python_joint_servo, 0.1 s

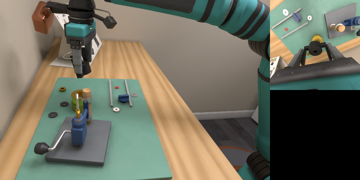R joints 33 20 66 1 94 3, 731 -426 175, -1 1 -100, 59 81 1, 81. Base. Camera 881 82 408, -49 -70 -52, -85 51 11
arm.servo_j([0.569, 0.353, 1.151, 0.009, 1.644, 0.060])
arm.gripper.move(0.081)
base.move(0.000, 0.000, 0.000)

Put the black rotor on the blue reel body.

arm.servo_j([0.519, 0.351, 1.130, -0.032, 1.675, 0.316])
arm.gripper.move(0.076)
